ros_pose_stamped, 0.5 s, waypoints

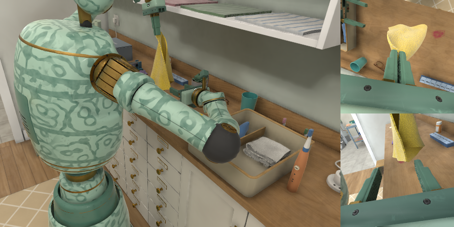R 401 -105 171, 7 99 -14, 100 -7 0, 60. L 417 85 352, 0 -27 -96, 0 96 -27, 3. Base. Camera -200 -855 600, 52 70 -49, 81 -58 3
right_pose: {position: {x: 0.4009, y: -0.1047, z: 0.1707}, orientation: {x: -0.552, y: -0.516, z: -0.480, w: 0.447}}
right_gripper: {position: 0.0596}
left_pose: {position: {x: 0.4169, y: 0.0853, z: 0.3516}, orientation: {x: 0.001, y: 0.990, z: -0.138, w: 0.000}}
left_gripper: {position: 0.0026}
base: {forward: 0.0000, left: 0.0000, turn_left: 0.000}

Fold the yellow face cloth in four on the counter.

right_pose: {position: {x: 0.4006, y: -0.1047, z: 0.1705}, orientation: {x: -0.552, y: -0.516, z: -0.480, w: 0.447}}
left_pose: {position: {x: 0.4169, y: 0.0853, z: 0.3517}, orientation: {x: 0.000, y: 0.991, z: -0.137, w: 0.000}}
left_gripper: {position: 0.0033}
